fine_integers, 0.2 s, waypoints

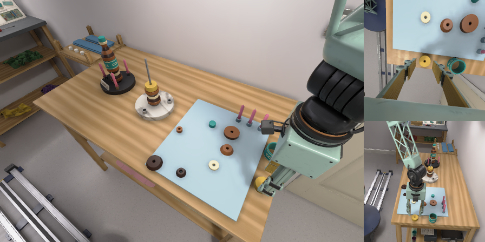R 656 -389 72, 0 0 -100, 100 0 0, 60. Camera 365 -294 567, 53 36 -76, 53 -85 -3
65635,-38943,7214,-22231,-22166,-20,6044

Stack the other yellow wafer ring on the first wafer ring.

65711,-38871,6414,-22283,-22161,54,6044
